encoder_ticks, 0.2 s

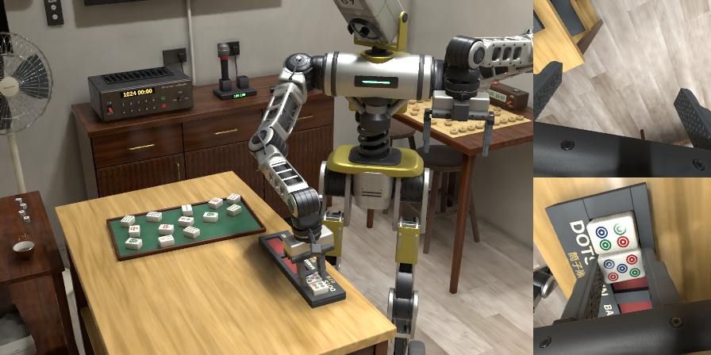R joints 62 11 -61 49 -119 88 -4, 555 -102 41, -6 9 -99, 58 -80 -11, 38. L joints 122 32 -107 74 -65 98 -140, 506 197 377, 0 0 -100, 0 100 0, 110. Torso joints 449. Base. Camera 1840 98 903, -88 -21 -42, -22 97 -2
2752,2168,1350,2606,692,3047,2001,38,3433,2414,834,2889,1310,3167,452,110,449,0,0,2048

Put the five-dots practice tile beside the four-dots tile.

2752,2166,1342,2608,681,3041,2008,29,3432,2413,834,2888,1310,3167,451,110,449,0,0,2048
